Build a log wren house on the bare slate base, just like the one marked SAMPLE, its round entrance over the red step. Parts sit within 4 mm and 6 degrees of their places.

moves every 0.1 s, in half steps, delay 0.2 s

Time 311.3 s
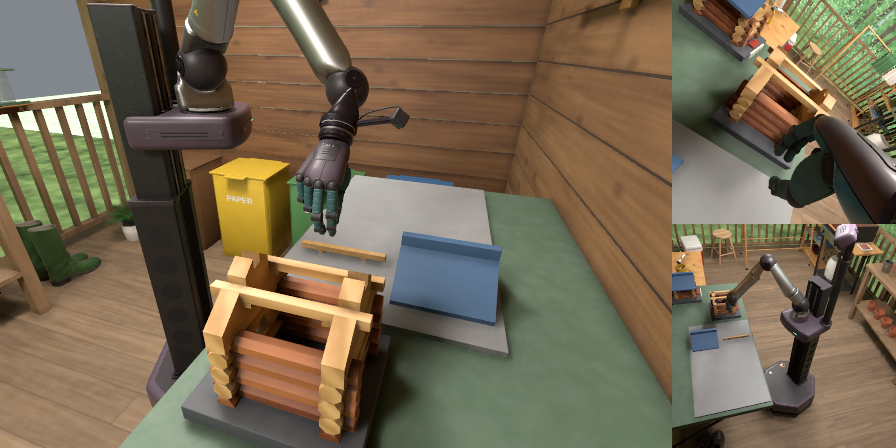C526 R502569393499600499468499405025t515527625i524567626m506567626r490540566l478539559e463445443

R517572611
R515574607501498499500
R513568591
R508558569
R505540542
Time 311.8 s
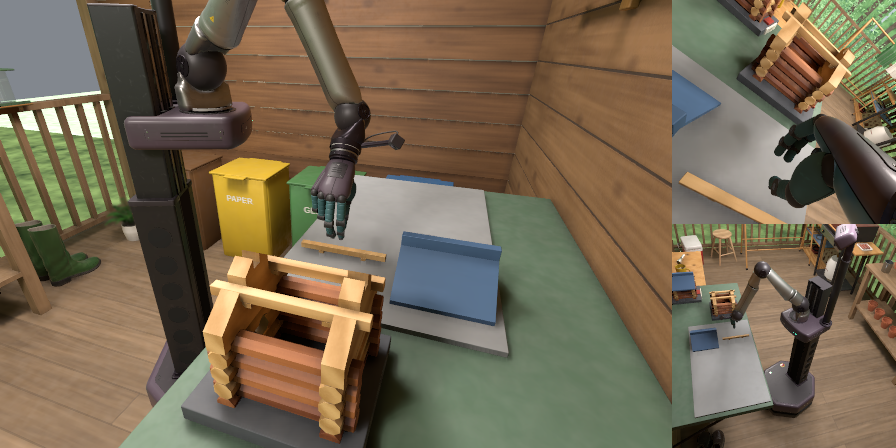C526 R506583415500600499468499405025t515527625i524567626m506567626r490540566l478539559e476453449

R503522521
hold
hold
hold
hold
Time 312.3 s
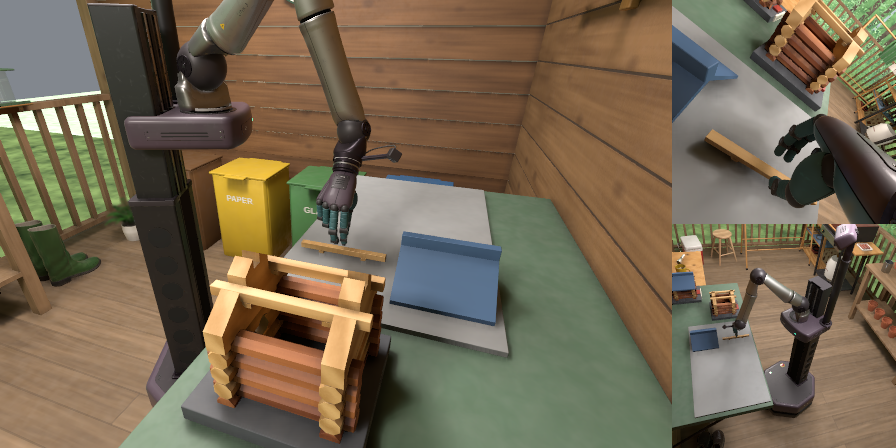C526 R507590422500600500468499405025t515527625i524567626m506567626r490540566l478539559e481457450

hold
hold
R499498499
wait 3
R497518500
R497534500
R497544500
R500538500
R499526501
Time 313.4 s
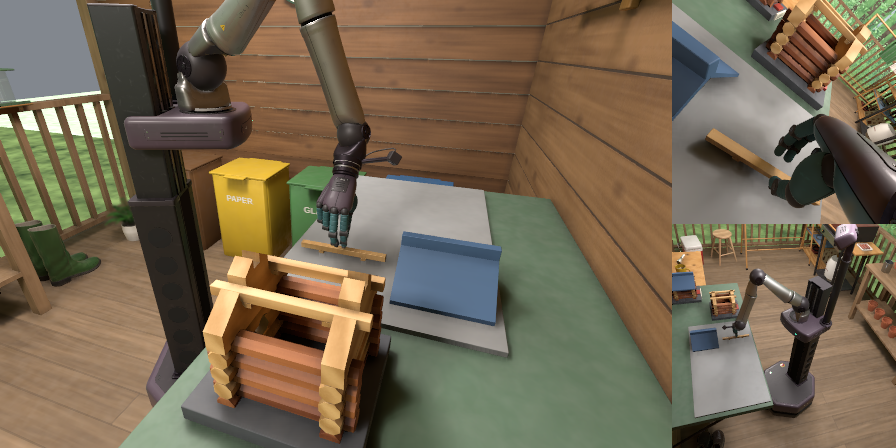C526 R507594422500600500468500405025t515527625i524567626m506567626r490540566l478539559e483461450

hold
R497502500
hold
hold
Rt500506500i500494500m500494500
hold
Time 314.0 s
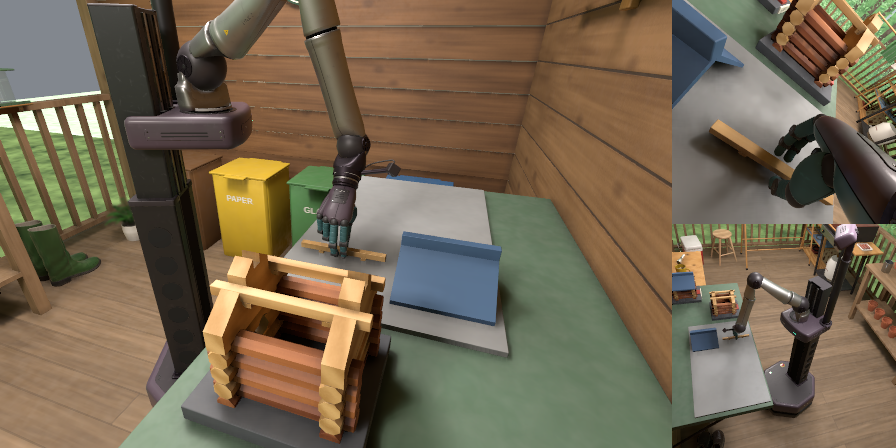C526 R507598422500600500468500405025t515527625i524567626m506567626r490540566l478539559e485464449

Rt500506500i500494500m500494500
Rt500505500i500494500m500494500
Rt500505500i500494500m500494500
Rt500501499i500497499m500498499
Rt501508497i499497498m500497497r500500499
